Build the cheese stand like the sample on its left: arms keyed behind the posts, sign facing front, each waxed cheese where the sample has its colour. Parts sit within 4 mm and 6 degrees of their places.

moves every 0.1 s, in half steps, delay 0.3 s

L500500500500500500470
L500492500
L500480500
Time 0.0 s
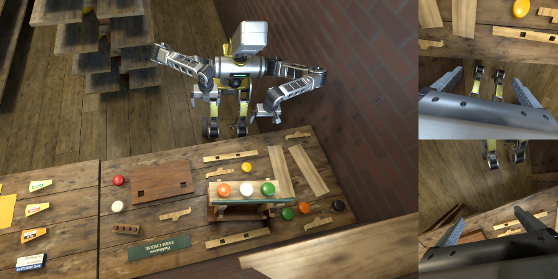C564 R503717406500600500600500504110e448678450 L578730391500600500400500496110e638687428

L500466500
L500452500
L500454500
L500468500
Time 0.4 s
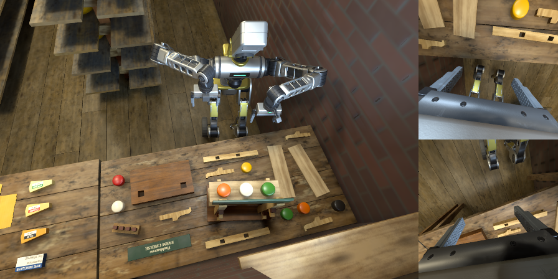C564 R503717406500600500600500504110e448678450 L578727391500600500400500496084e637686429

L500484500
L500494500
hold
hold
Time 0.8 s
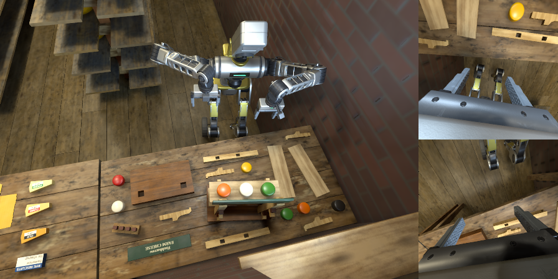C564 R503717406500600500600500504110e448678450 L578719391500600500400500496080e636684430

B501500500
B508500502
B520500504
B534500506
B546500509
B555501511
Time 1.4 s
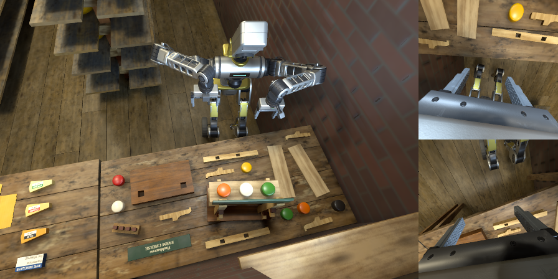C564 R503717404500600500600500504110e448678446 L578719389500600500400500495080e636684426

B561501512
B563501512
B563500512
B559500511
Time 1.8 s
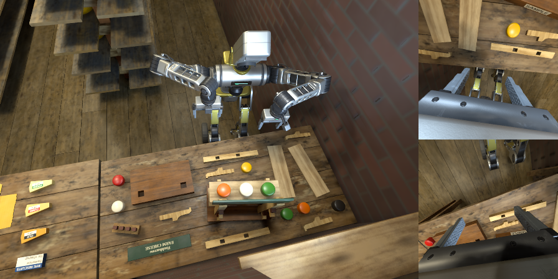C564 R507717383500600500600500507110e451678421 L582719369500600500400500493080e639684407

B553501510
B543501509
B531500507
B518500504
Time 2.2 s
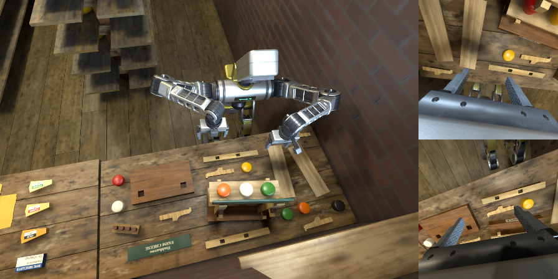C564 R512717354500600500599500511110e455678392 L588719344500600500401500489080e644684384

B506500499
B499500489
B496500474
L497500500 B495500459
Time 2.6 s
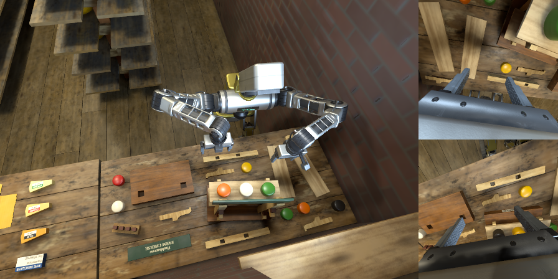C564 R515718342500600500599500512110e457678382 L591719333500600500401500487080e645684376

R497500500 L497500500 B494500447
B493500437
R498500501 B493501430
B492501426
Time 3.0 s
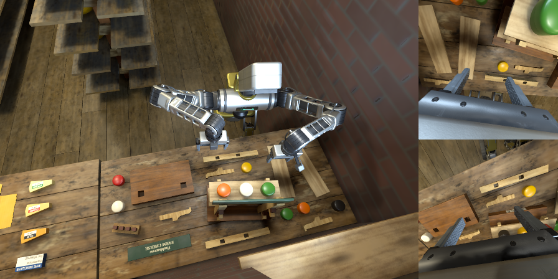C564 R507717348500600500600500503110e452678395 L582719332500600500400500496080e638684369

L500500500 B492501426
B492501429
B493500435
B494500444
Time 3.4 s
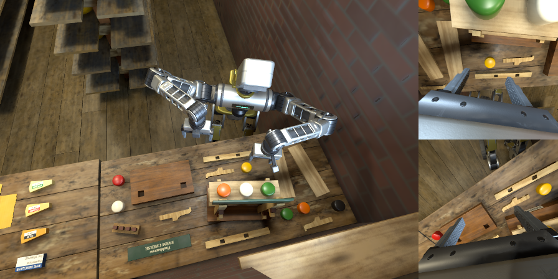C564 R490717364500600500598500483110e446678422 L560719332500600500401500517080e622684357

B495500456
B497500471
B499500486
R500500497 L503500498
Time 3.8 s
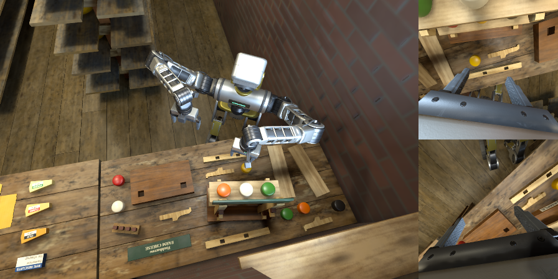C564 R478717380500600500594500465110e445678444 L541719337500600500406500535080e608683350

hold
R502500499
hold
hold
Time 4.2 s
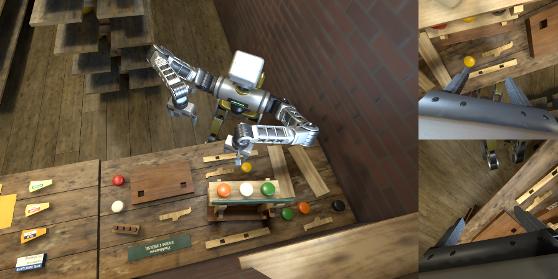C564 R476717383500600500592500461110e445678447 L538719338500600500408500538080e606684348

hold
L509490498500492500500
L520476497498480501500
L542462492496460501500
L564454488494442502500
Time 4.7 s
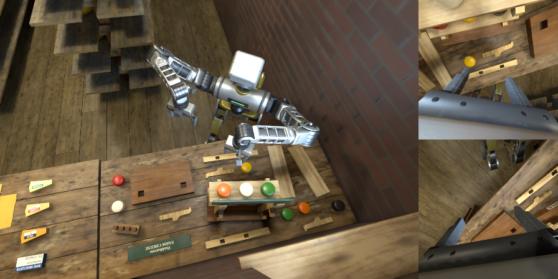C564 R476717383500600500592500461110e445678447 L538719338500600500407500538080e607683349

L580456478491428505500
L589462471487418505500e576484532
L593474466483412508500e577490534
L593486463482412509500e576500532
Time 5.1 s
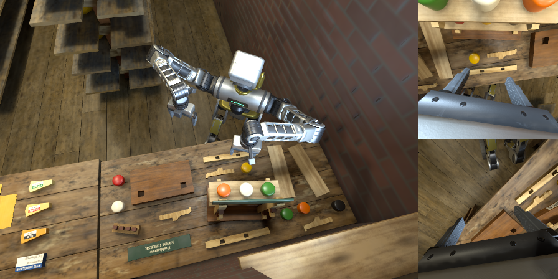C564 R476717383500600500592500461110e445678447 L548711335499600496400499505080e617680352

L592498459482412509500e569508527
L589504458483410508500e560510524
L588512457483410508500e554516521
L590518455482412509500e550520519
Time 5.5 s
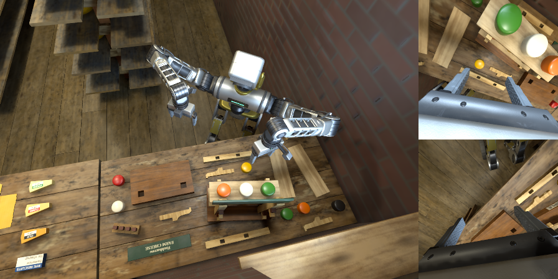C564 R476717383500600500592500461110e445678447 L568706328499599483417490446080e633680359

L591526451482414509500e549526517
L593532450483416508500e545528513
L595542449485422507500e539532508
L598550446488430504500
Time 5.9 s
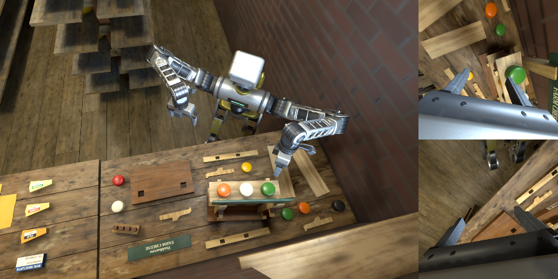C564 R476717383500600500592500461110e445678447 L587709318507596473468476408080e644684363

L599558445498452497500
L599564445507476492500
L595570446514492492500
L593574447518498494500e508526491
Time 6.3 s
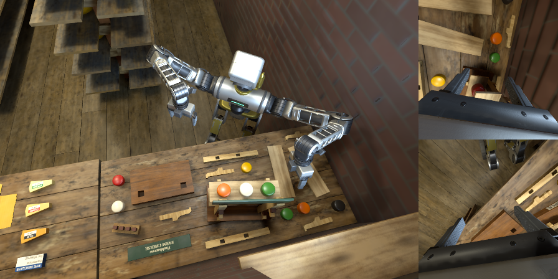C564 R476717383500600500592500461110e445678447 L607719307519594470520467408080e652692364

L589578448521500494500e498522484
L586580448523502494500e489530473
L582584449525502496500e478534459
L577586450524502499500
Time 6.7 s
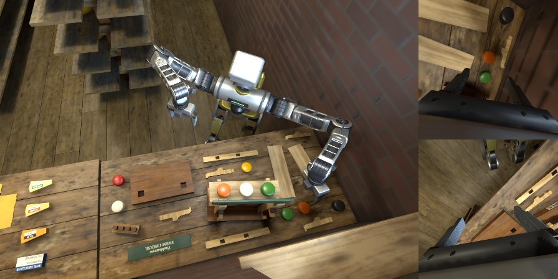C564 R476717383500600500592500461110e445678447 L627734295525595483526476406080e654699361

L573586451522502498500
L565586454516502498500e455544449
L552576459509502498500
L539562469504502499500
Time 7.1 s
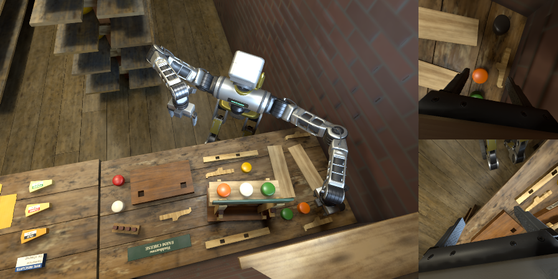C564 R476717383500600500592500461110e445678447 L645752285528596500525493403080e648705352

L524542479503502500500
L513528487
L505514493
hold
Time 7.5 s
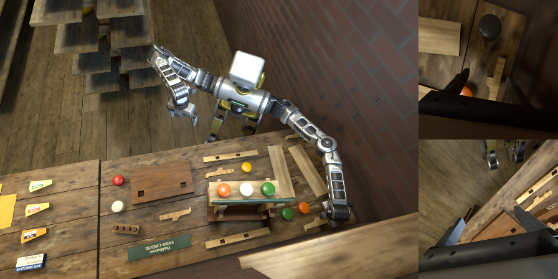C564 R476717383500600500592500461110e445678447 L656767277529595507525500403080e640714345

hold
hold
hold
L504512502
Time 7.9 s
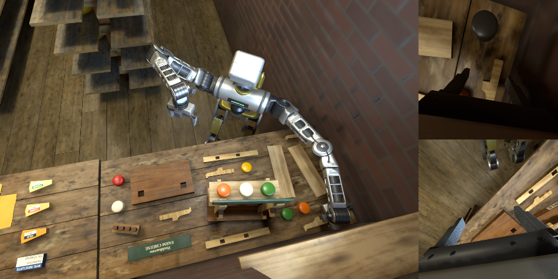C564 R476717383500600500592500461110e445678447 L657769276529596507524500403080e639715344

L507526502500498500500
L511538504
L512540503
L511534504
L506522501
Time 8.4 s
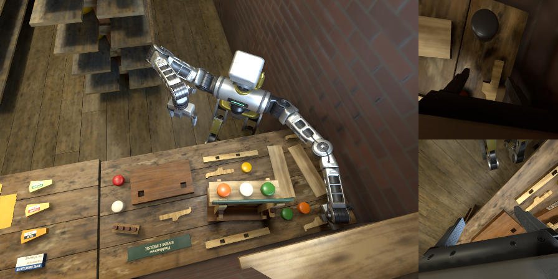C564 R476717383500600500592500461110e445678447 L658773277529596508525500403080e640717344

L503510500
hold
hold
L500500500497500500460
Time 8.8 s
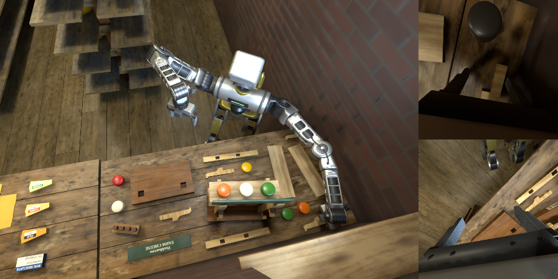C564 R476717383500600500592500461110e445678447 L660779277529596508525500403080e640719345

L500500500497500500460
L500500500500500500460
L500500500503500500460
hold
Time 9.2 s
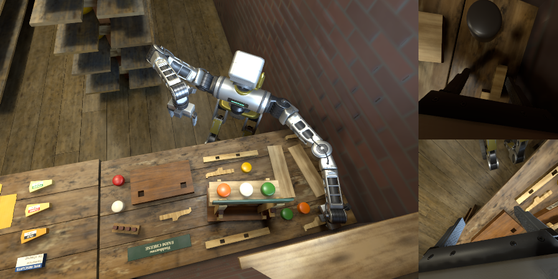C564 R476717383500600500592500461110e445678447 L660779277529596506525499403054e642719345

L500500500500500500500
hold
hold
L500484500
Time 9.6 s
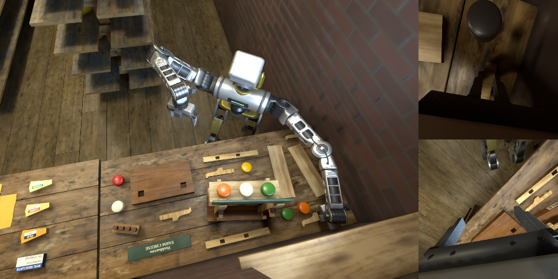C564 R476717383500600500592500461110e445678447 L660779277528596508525500403022e641719345

L498466501
L497440502498500501500
L494416505496498501500
L486396508491498502500
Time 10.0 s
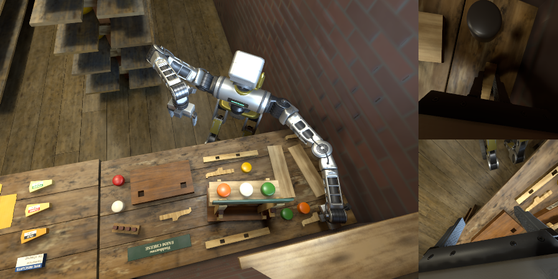C564 R476717383500600500592500461110e445678447 L660777277529596507525500403021e641718345

L475386514487500505500
L466382521479500506500
L457384526475500507500e548462554
L446392532469500509500e548472554
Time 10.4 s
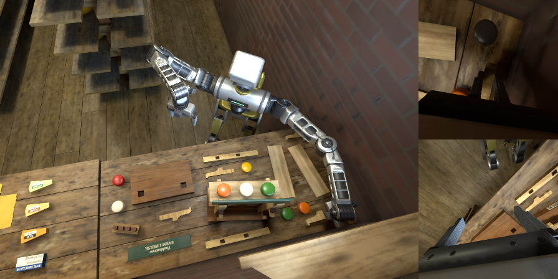C564 R476717383500600500592500461110e445678447 L658758278527596503525495403021e646709350

L439400535466500511500
L433408537465504510500
L427414539465512507500
L421420542466524501500
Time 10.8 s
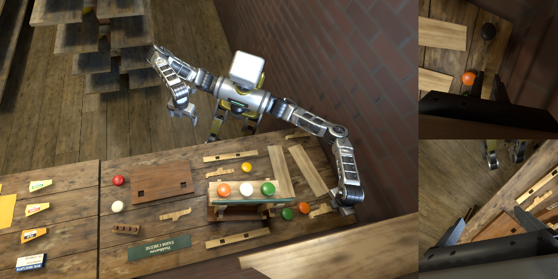C564 R476717383500600500592500461110e445678447 L648735284522596482526477406021e656703361

L418426544466536496500
L413436548470546488500
L407444553471550479500
L401452555475554471500e499480508
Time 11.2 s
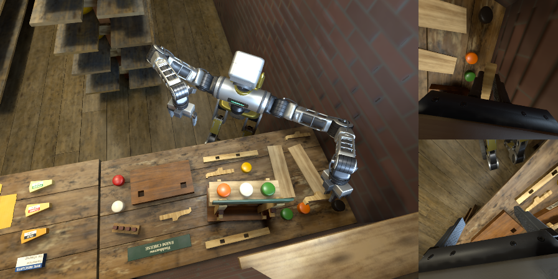C564 R476717383500600500592500461110e445678447 L630714294513587452512451414021e662704368

L399460556477556464500e491468505
L398470557481556459500e482460499
L396480559484556454500e472454494
L395490557489558450500e465450491
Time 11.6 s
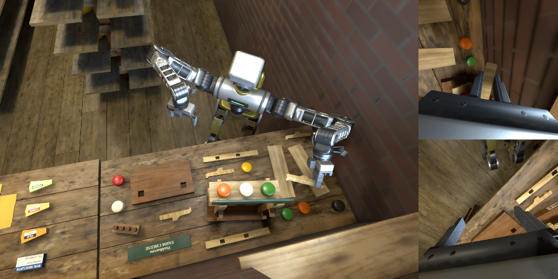C564 R476717383500600500592500461110e445678447 L610704306507573432470437429021e662701370

L395500557493560449500e460448491
L398510557496560450500e454448490
L399516556501560449500e447448488
L401524555505562448500e439450487
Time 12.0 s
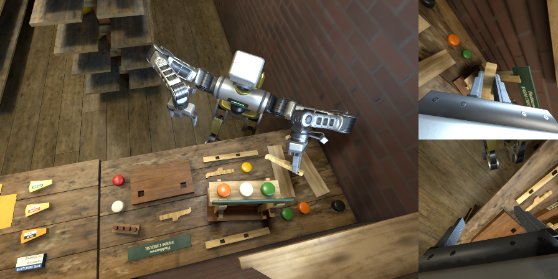C564 R476717383500600500592500461110e445678447 L591701317502565424429447453021e655690368

L401530555508562448500e433454486
L403538555511562449500e428460483
L405544554513564452500e424468478
L407550553517566454500e423478474
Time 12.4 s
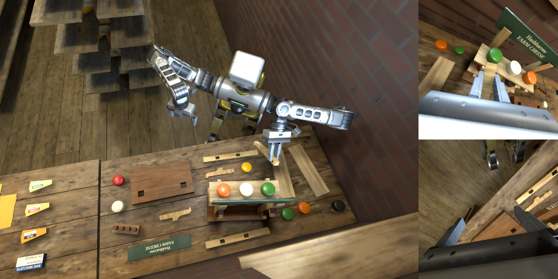C564 R476717383500600500592500461110e445678447 L569705329493567426402481492021e642679366

L409556553518566458500e419486472
L411564552520566461500e419498467
L413568551523566467500e419510464
L414572549522564473500
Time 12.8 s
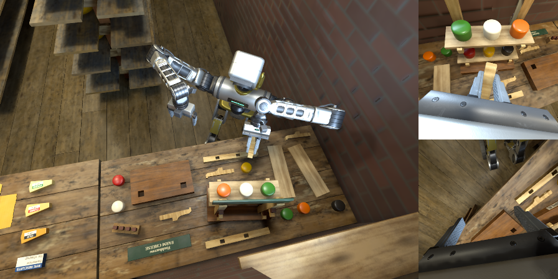C564 R476717383500600500592500461110e445678447 L549715341486577438409514538021e625674361

L416576548523562477500
L417584547524560482500
L419590546524554489500
L424596542523540497500e428552470
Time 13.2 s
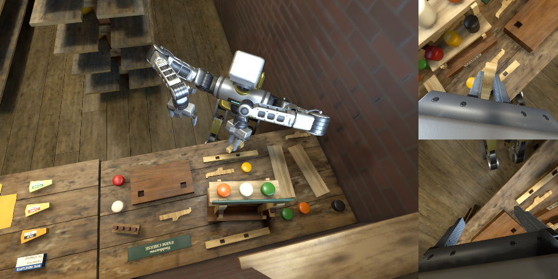C564 R476717383500600500592500461110e445678447 L531729352482589459441524578021e608678353

L428600538522524503500
L436604532518512506500
L447602526513504507500
L462588517511500507500
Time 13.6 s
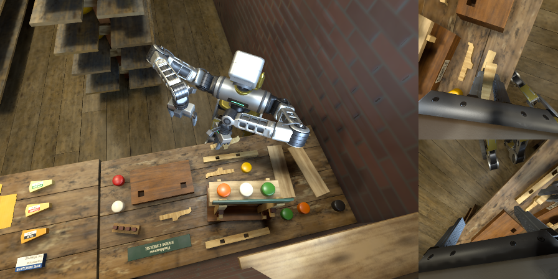C564 R476717383500600500592500461110e445678447 L514749362478596482473511596021e591689346

L476570508505498506500
L487552503501498504500
L494538502500500503500
L498520501
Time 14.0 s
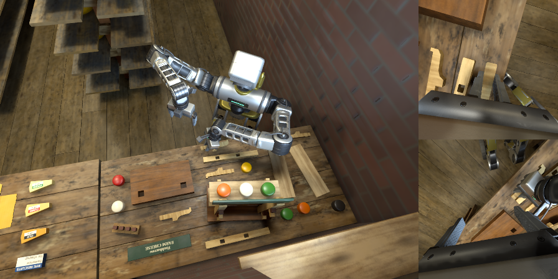C564 R476717383500600500592500461110e445678447 L504769367473596493477501597021e582701343

hold
hold
hold
hold
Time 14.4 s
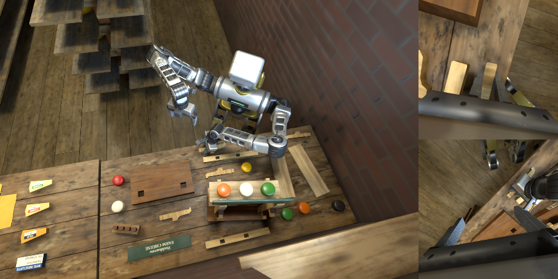C564 R476717383500600500592500461110e445678447 L502776368472596493477500597021e581703343

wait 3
L500508500501498502500e500494503
L501516502e498500501
L502518503
L502514503
L501508502
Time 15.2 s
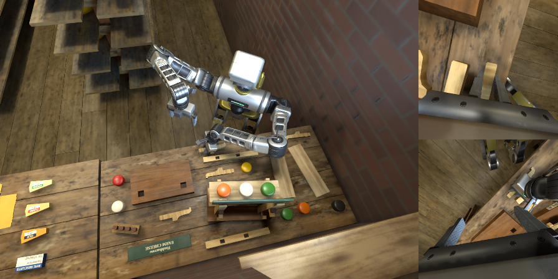C564 R476717383500600500592500461110e445678447 L503777367471595493476500597021e581703343

hold
hold
hold
hold
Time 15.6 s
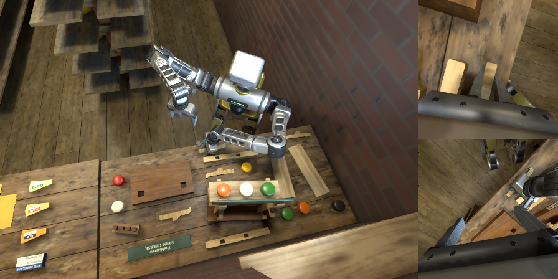C564 R476717383500600500592500461110e445678447 L503779368471596493476500597021e581704343

hold
hold
L500502500
hold
hold
L500502500500500500536
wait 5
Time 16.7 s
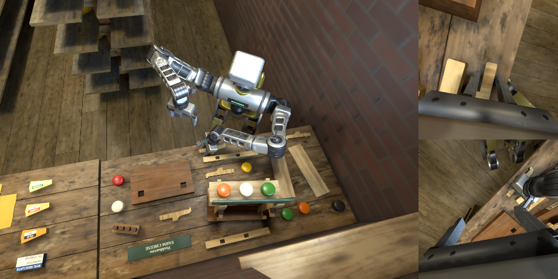C564 R476717383500600500592500461110e445678447 L503780368471596493476500597058e581704343

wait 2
R493488498499502498460 L502488499
R486474495499506496460 L506472498
R474460493499526488460 L512448499498498501500
R463452488497548480478 L513432497
R451448490498568471500 L499418483496496508500
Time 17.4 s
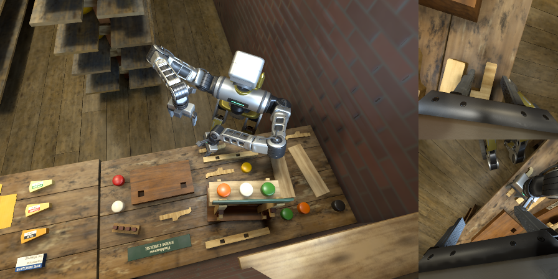C564 R475716383501600499592499460094e445678447 L503778368471596493476500597057e582703343

R446452496500578467500 L481410466494494515500
R447460506503578465500 L466398450490490520500
R448466515504572466500e477530526 L457390442488488524500e520464512
R455476520505560471500e474536523 L454386442489490529500e517466515
